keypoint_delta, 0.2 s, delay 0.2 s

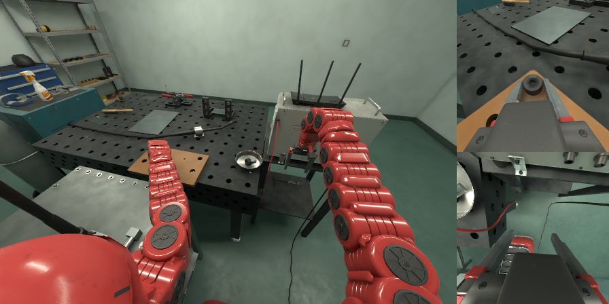R 315 524 485, 0 100 0, 97 0 -25, 80. L -454 592 719, -49 58 66, 80 0 60, 43. Camera 631, 0 66 75, 100 0 0

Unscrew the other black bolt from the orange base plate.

R504500497500499500499500500 L482499487553499515519500529
